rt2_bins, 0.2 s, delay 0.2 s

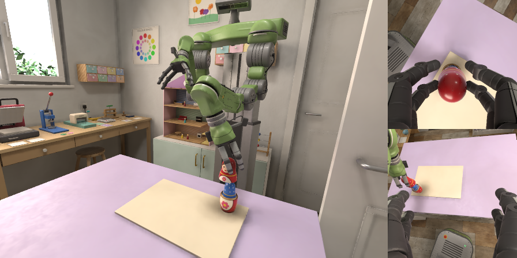R 441 -23 428, 56 34 -75, 36 -92 -14, 126, tips 18 -74 147, 18 74 147, -18 74 147, -18 -74 147. L 508 347 175, -28 30 -91, 72 69 0, 37, tips 18 26 147, 18 -26 147, -18 -28 147, -18 29 147. Base. Camera 1012 628 426, -71 -66 -24, -68 73 4

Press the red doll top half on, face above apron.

0 128 128 128 128 128 128 0 128 128 128 128 128 128 128 128 128 128 128 128 126 129 124 128 128 128 180 128 128 128 128 128 128 128 128 128 128 126 128 128 128 128
